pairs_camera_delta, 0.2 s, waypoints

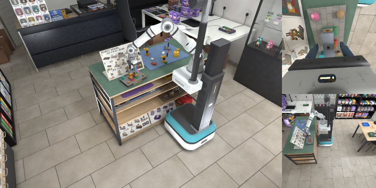R -82 -237 1810, 4 76 65, 63 49 -60, 74. Base. Camera 1120, -4 -76 -65

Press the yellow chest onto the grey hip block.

position x=+14 y=-32 z=-9 rotation rx=+0.0 ry=-1.0 rz=-0.8 | base forward=+0 left=+0 turn_left=+0.0
